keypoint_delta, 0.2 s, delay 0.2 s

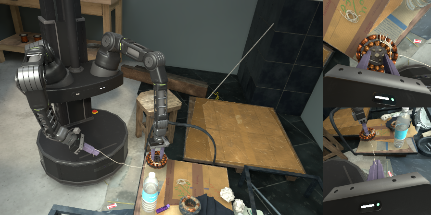R -268 947 976, 75 65 14, 18 0 -98, 0. L 66 1062 1087, 0 100 0, -95 0 -32, 42. Camera 1212, 5 54 84, 100 -9 0

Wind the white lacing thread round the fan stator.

R499533500 L500530500486499496514499505
